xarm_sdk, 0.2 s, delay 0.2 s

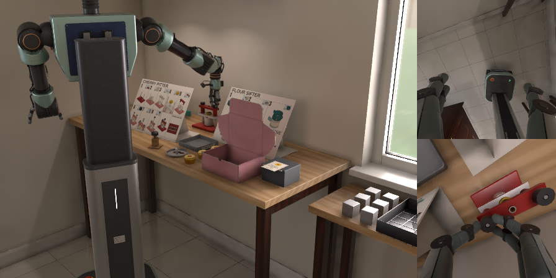R 406 -682 149, 0 0 -100, 100 -6 0, 17, tips 0 -17 144, 12 17 146, -12 16 146. L 472 211 159, 0 0 -100, 0 -100 0, 126, tips 0 75 145, 12 -74 147, -12 -74 147. Base. Camera -1878 270 796, 88 -35 -32, -37 -93 -1
right.set_servo_cartesian([406.2, -682.4, 148.8, -179.9, -0.2, 86.8])
right.set_gripper_position(115)
right.move_thumb(0.0, -17.5, 144.2)
right.move_index(11.5, 17.1, 145.7)
right.move_middle(-11.5, 16.2, 146.0)
left.set_servo_cartesian([472.1, 210.9, 158.7, -179.9, 0.1, 0.0])
left.set_gripper_position(850)
left.move_thumb(0.0, 75.1, 145.4)
left.move_index(11.5, -74.1, 146.5)
left.move_middle(-11.5, -74.1, 146.5)
base.move(0.0, 0.0, 0.0)

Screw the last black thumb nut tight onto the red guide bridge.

right.set_servo_cartesian([406.6, -679.2, 149.0, -179.7, -0.1, 32.2])
right.set_gripper_position(13)
right.move_thumb(0.0, -2.5, 138.2)
right.move_index(11.5, 5.0, 141.6)
right.move_middle(-11.5, 3.9, 141.7)
left.set_servo_cartesian([472.2, 211.1, 158.6, -179.9, 0.1, 0.0])
base.move(-0.2, -0.1, 0.0)
